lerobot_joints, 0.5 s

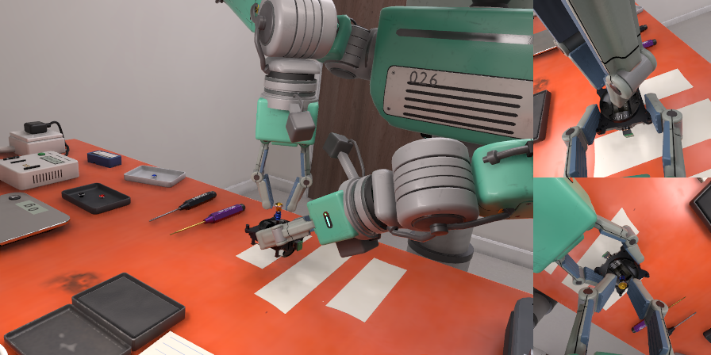R joints 113 14 63 85 -65 -72 27, 541 -80 105, 0 0 -100, 56 -83 0, 18. L joints 87 20 79 82 -43 -37 -63, 541 -68 63, -7 -83 -56, -99 10 -2, 58. Torso joints 284. Base. Camera 961 223 310, -75 -58 -32, -63 77 7
{"right_j1.pos": 113.3, "right_j2.pos": 14.3, "right_j3.pos": 62.6, "right_j4.pos": 85.2, "right_j5.pos": -64.7, "right_j6.pos": -72.4, "right_j7.pos": 27.4, "right_grip.pos": 16, "left_j1.pos": 86.5, "left_j2.pos": 20.4, "left_j3.pos": 79.4, "left_j4.pos": 82.1, "left_j5.pos": -43.3, "left_j6.pos": -36.7, "left_j7.pos": -63.4, "left_grip.pos": 50, "t1.pos": 284.3, "forward.pos": 0.0, "left.pos": 0.0, "turn_left.pos": 0.0}

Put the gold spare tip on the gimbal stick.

{"right_j1.pos": 108.5, "right_j2.pos": 16.4, "right_j3.pos": 69.6, "right_j4.pos": 85.4, "right_j5.pos": -70.8, "right_j6.pos": -77.1, "right_j7.pos": -39.6, "right_grip.pos": 16, "left_j1.pos": 86.4, "left_j2.pos": 20.3, "left_j3.pos": 79.4, "left_j4.pos": 82.0, "left_j5.pos": -43.3, "left_j6.pos": -36.7, "left_j7.pos": -63.5, "left_grip.pos": 42, "t1.pos": 284.6, "forward.pos": 0.0, "left.pos": 0.0, "turn_left.pos": 0.0}
